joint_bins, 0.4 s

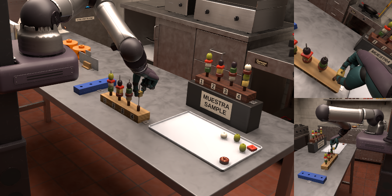R joints -35 86 -65 130 134 93 -111, 409 -39 111, -5 21 -98, 97 23 0, 8, tips 15 30 124, 15 60 126, 7 45 63, -10 43 56, -22 42 51. Torso joints 857. Base. Camera -319 -1090 657, 54 74 -41, 82 -57 5

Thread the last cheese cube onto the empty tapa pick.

132 136 143 121 141 123 122 0 128 128 128 128 128 128 128 128 128 128 128 128 128 128 128 128 128 128 128
